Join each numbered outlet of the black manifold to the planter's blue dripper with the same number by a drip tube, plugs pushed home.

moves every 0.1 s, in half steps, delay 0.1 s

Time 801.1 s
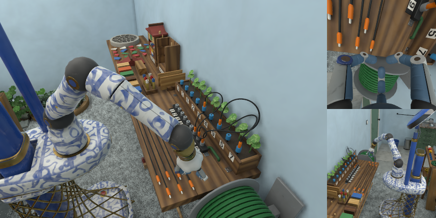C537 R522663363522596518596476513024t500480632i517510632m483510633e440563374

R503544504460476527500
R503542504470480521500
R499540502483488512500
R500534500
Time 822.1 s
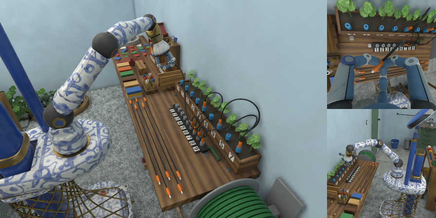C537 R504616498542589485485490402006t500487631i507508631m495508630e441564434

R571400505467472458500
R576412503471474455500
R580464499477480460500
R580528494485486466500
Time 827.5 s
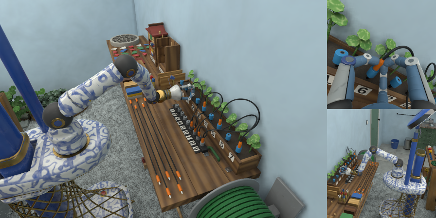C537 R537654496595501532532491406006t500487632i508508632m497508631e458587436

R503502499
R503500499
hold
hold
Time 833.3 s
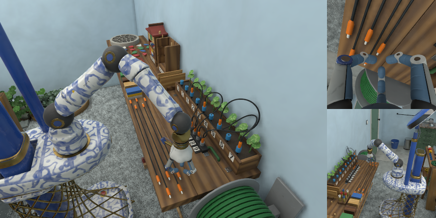C537 R510676374502600496595500532023t500480632i517510632m483510633e453571417

R493528514492500521500
R491540518491502523500
R491544514494502517500e528556534
R494538508496500509500e521544526
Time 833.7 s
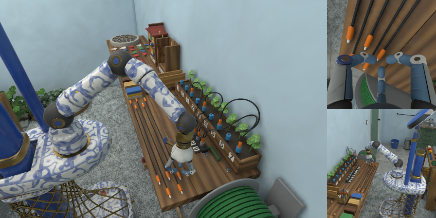C537 R508681376490599491594512532023t500480632i517510632m483510633e457577422

R498528504
R500514500
hold
hold
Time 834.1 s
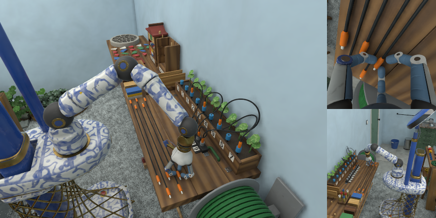C537 R508687377486598489593517531023t500480632i517510632m483510633e460584425

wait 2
R499502497
hold
R501502498
R501502498t500506500i496498500m504497500
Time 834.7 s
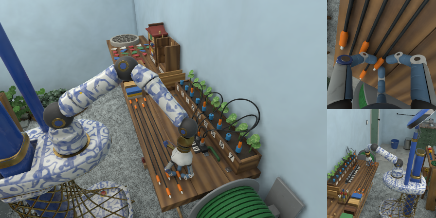C537 R508687377486598489594517531023t500480632i517510632m483510633e460584425

hold
Rm505497500
Rt500499500i496498500m500500499
Rt500500499i499500500m502499499
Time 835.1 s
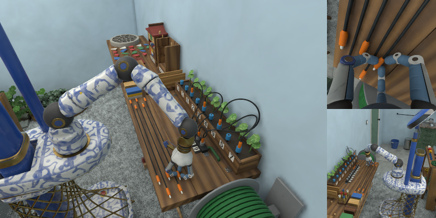C537 R508688377486598489594517531016t500484633i514508632m486508633e461584425

R500502500t500502498i497498498m504497497
Rt500505497i495497496m507496496
R500502500t500506497i494496496m507495495
hold
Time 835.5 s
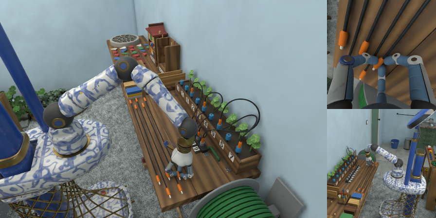C537 R508688377486598489593517531013t500484632i512507631m488508632e461584425

hold
R500502500
Rm504495497
hold
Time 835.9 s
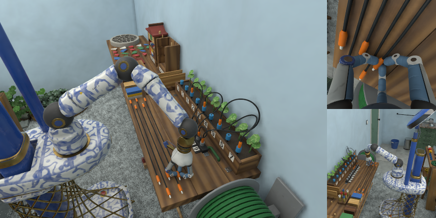C537 R508688377486598489594517531011t500484632i511507631m490508631e461584425

hold
hold
hold
R500488500t500512493i488492490m511491490
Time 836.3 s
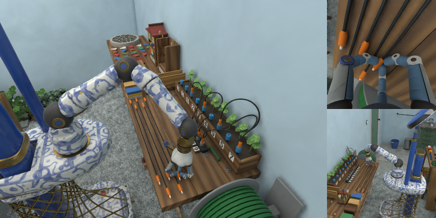C537 R508688377486598489594517531011t500484632i511507631m491508631e461584425

R502474501503500499500t500519487i479487480m520486479
R504462500512502484500t500524481i474484470m524483470
R505458498523504467500t500520486i479484477m518484478
R504460497529506458500t500516490i483486483m514485483
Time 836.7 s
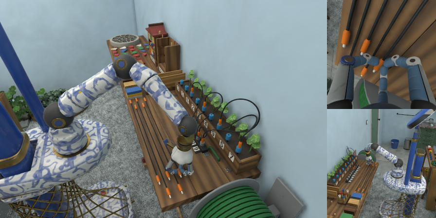C537 R508684377490599493594511531007t500487630i508508630m496509630e459580423

R504462500529510454500t500516489i482486481m515485482
R506462501528516451500t500519486i480484477m517483478
R506460501526522450500t500521484i477483473m519482474
R510460503525528457500t500522483i476482471m520482472
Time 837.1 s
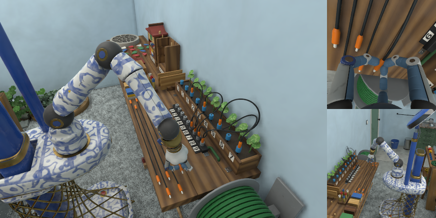C537 R511676378524596512594474523007t500487630i508509630m496509630e448563411

R512464503523534462500
R513468504522540468500
R515468505524546474500
R519470507527550482500
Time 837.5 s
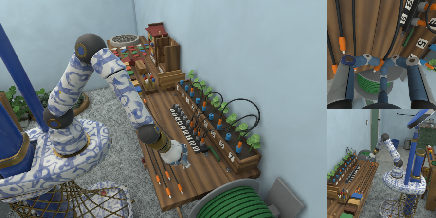C537 R514668379553583517585447495007t500487630i508509630m496509630e439555402

R521476508528550487500
R524480509530550492500
R524482509531550495500
R523482513534546499500
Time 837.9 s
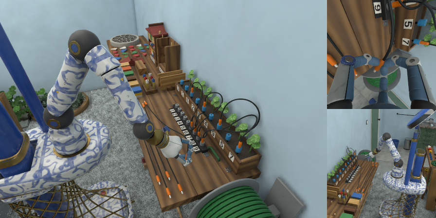C537 R519662380566574510570444455007t500487630i508509630m496509630e435552402

R519484516538544500500
R518486518539542501500
R515488525539538501500
R512490539540532499500
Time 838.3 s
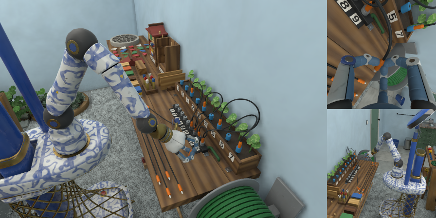C537 R523659383569572507549461422007t500487630i508509630m496509630e433551402

R510490558541528498500
R500494589532520498500
R489496615521514497500
R481502628518510495500
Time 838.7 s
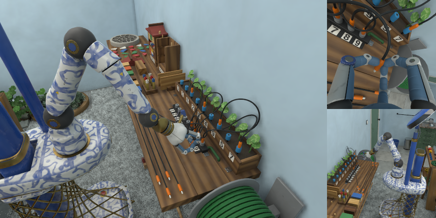C537 R525657396571570512531485406007t500487630i508509630m496509630e432550403

R476506628518508495500e484498570
R475508626516506494500e484502575
R478508625514506494500e486508575
R487514611516508490500
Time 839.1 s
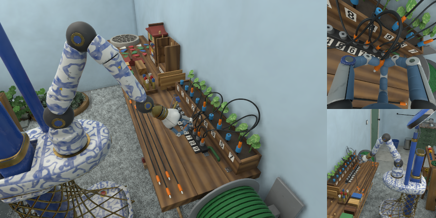C537 R520658422574566515524495403007t500487630i508509630m496509630e429550418

R497520594520508485500
R508522571523510471500
R514520553523510456500
R517520539513512446500
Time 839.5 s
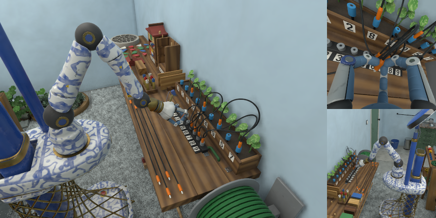C537 R520661443582554518518506402007t500487630i508509630m496509630e431556432

R518522531501512443500
R521522526491514445500e533618602
R521522521488514450500
R518518518491510469500
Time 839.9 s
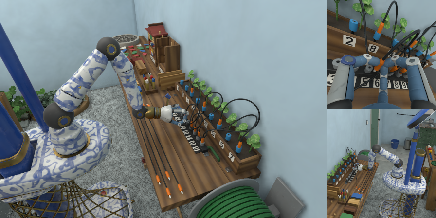C537 R524664449598518512512503401007t500487630i508509630m496509630e440576452

R516516512
R513510506
hold
hold
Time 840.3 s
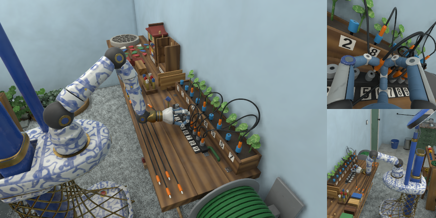C537 R528667452600505507507497400007t500487630i508509630m496509630e442587458

hold
hold
hold
hold
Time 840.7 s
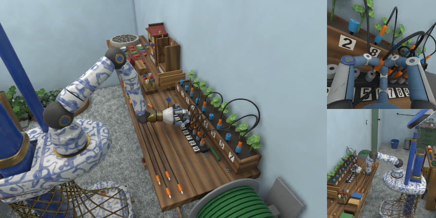C537 R528667452600505507507498400007t500487630i508509630m496509630e442587458

hold
hold
R498502499502500501500
R499508497505500503500
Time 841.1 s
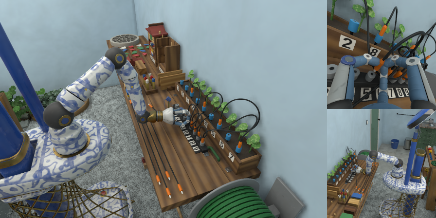C537 R528667452600505507507498400007t500487630i508509630m496509630e442587458

R499510497508500506500
R501510498508500506500
R503510499505500504500
R505510498
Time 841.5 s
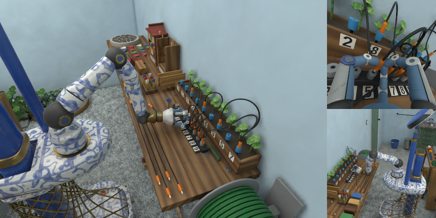C537 R528669452599508507507503400007t500487630i508508630m496509630e443587457

R504508497t500523482i475482471m522481471
R499508497
R500510500
R501510498m522480470
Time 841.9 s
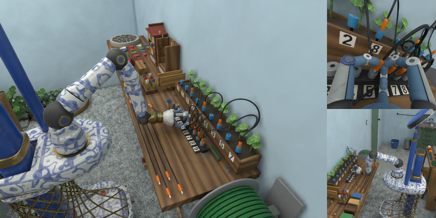C537 R528671452599509507507503400007t500487630i508508631m496509630e444588457

R501510498t500524482i474481470
hold
hold
R502500501500500500500t500524481i474481469
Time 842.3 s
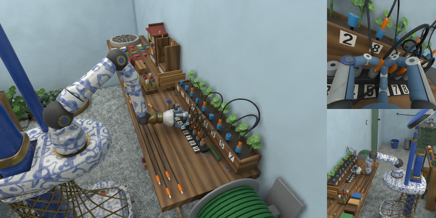C537 R528671452599509507507504400006t500487631i508508631m497509631e444588457

R503500499m522480469
hold
R501502498
hold
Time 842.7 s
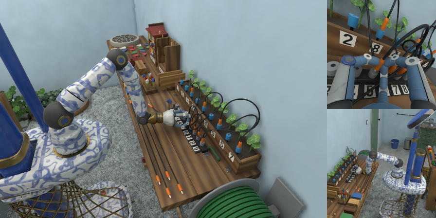C537 R528671452599509507507504400006t500487631i508508631m497509631e444588457

hold
R502508496
R501512498
R501518498
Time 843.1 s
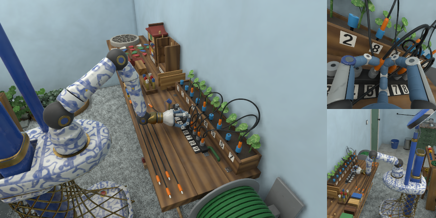C537 R528671452599509507507504400006t500487631i508508631m497509631e444588457

R501520498
R501522498
R501524498
R501528498
